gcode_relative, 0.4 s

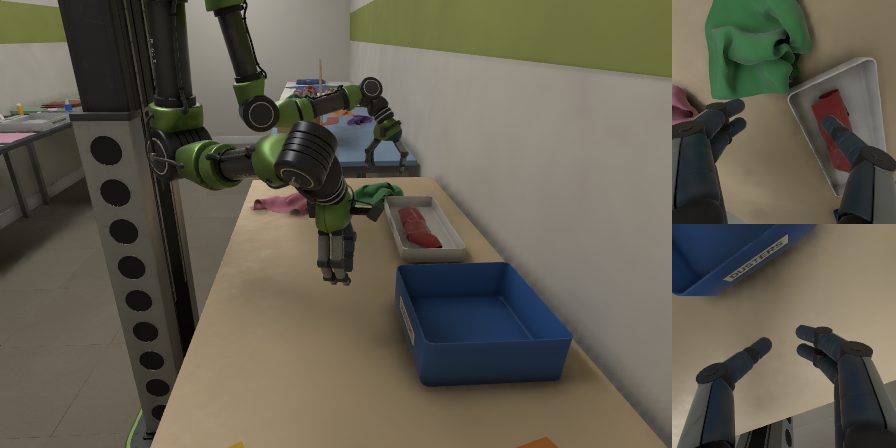R 364 -372 149, 13 -3 -99, -39 -92 -2, 26, tips 0 -22 145, 12 21 146, -12 21 147. L 545 298 140, -1 1 -100, 84 -55 -1, 84, tips 0 51 145, 12 -50 147, -12 -50 147. Base. Camera 318 -1018 524, 5 91 -40, 100 -5 0

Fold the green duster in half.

T1 G91 G1 X-4.2 Y2.3 Z2.6 A-0.1 B-0.2 C0.0 S26.0
T2 G91 G1 X-4.2 Y2.3 Z1.7 A-0.1 B-0.2 C0.0 S85.1
M100 (base) -89.2 39.8 0.0
